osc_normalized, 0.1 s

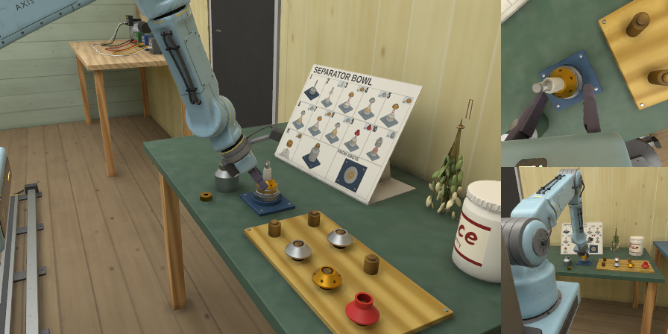R 681 -26 58, 55 -15 -82, -26 -97 1, 58. Base. Camera 287 -787 449, 40 83 -38, 90 -43 0

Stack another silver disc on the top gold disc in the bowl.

[-0.038, -0.122, 0.021, 0.000, 0.000, 0.000, -0.76, 0.000, 0.000, 0.000]
